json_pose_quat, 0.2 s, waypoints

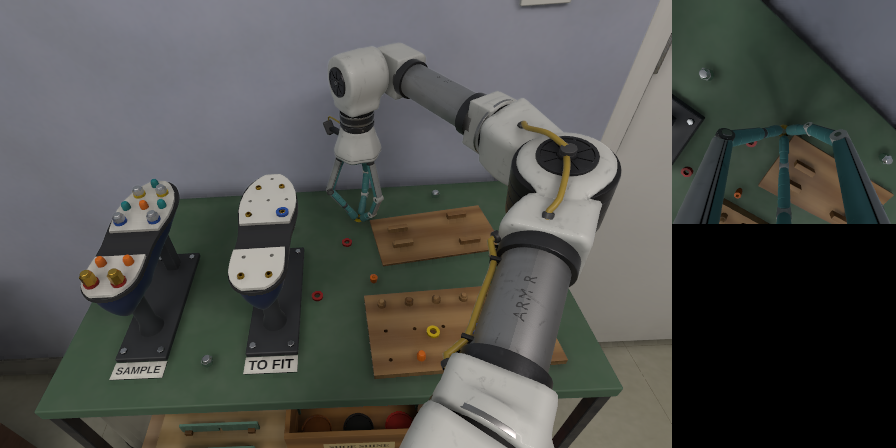R 734 -201 28, 0 1 -100, 17 -99 -1, 7, tips 0 -9 199, 8 6 199, -9 5 199. Base. Camera 88 -177 590, 74 3 -67, -2 -100 -6
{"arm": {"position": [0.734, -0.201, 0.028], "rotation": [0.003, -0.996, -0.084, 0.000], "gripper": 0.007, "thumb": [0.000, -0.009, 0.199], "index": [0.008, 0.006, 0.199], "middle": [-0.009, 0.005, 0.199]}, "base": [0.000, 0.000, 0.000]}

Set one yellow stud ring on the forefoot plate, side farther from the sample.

{"arm": {"position": [0.722, -0.179, 0.084], "rotation": [0.002, -0.996, -0.084, 0.000], "gripper": 0.001, "thumb": [0.000, 0.001, 0.195], "index": [-0.005, -0.003, 0.193], "middle": [0.005, -0.003, 0.193]}}
